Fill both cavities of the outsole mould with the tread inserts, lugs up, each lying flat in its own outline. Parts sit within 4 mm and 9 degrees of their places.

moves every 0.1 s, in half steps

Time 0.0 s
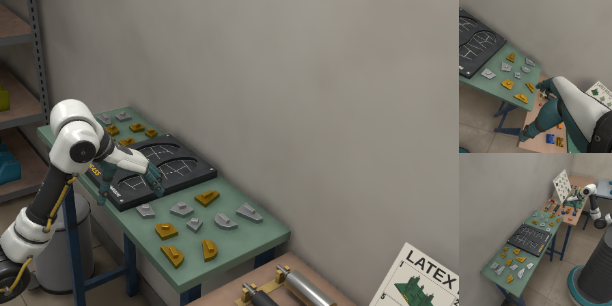C530 R456657470500600500586500551096t515488623i521606624m504606625r487607622l472604602e402673424

R496496502
R496492502
R496478502e500482500
R496464500e499468498
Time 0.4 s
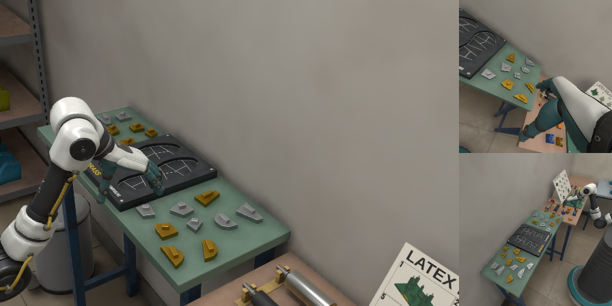C530 R456656470500600500586500551096t515488623i521606624m504606625r487607622l472604602e402672425

R496458500e498460496
R496472500e495472496
hold
R498498501
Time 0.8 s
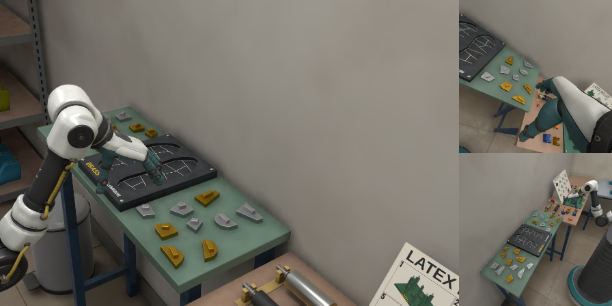C530 R456650470500600500586500551096t515488623i521606624m504606625r487607622l472604602e402666424

hold
hold
hold
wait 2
R498496501499498498500
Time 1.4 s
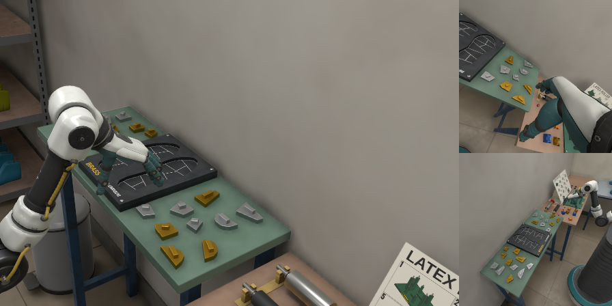C530 R456651470500600500586500551096t515488623i521606624m504606625r487607622l472604602e402666424

R502498499498498496500
R505502497494496494500
R506504494493494492500
R510506492492492490500
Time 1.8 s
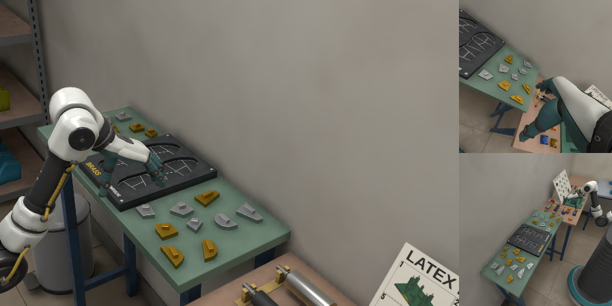C530 R457652469504600497584499554096t515488623i521606624m504606625r487607622l472604602e401667424

R513506491492492489500
R516508491488490486500
R519510489485488485500
R520512487484486484500
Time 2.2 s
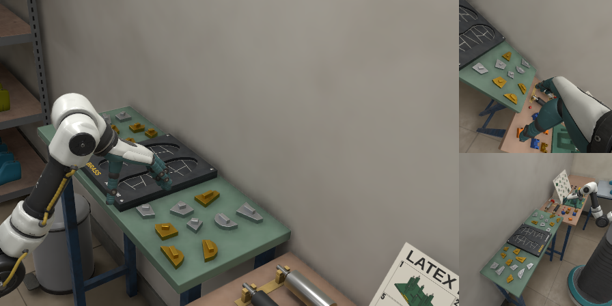C530 R461654467512599490580496560096t515488623i521606624m504606625r487607622l472604602e401668422

R524512485480484481500
R524512482480484479500
R528512480477482479500
R529512477474482478500
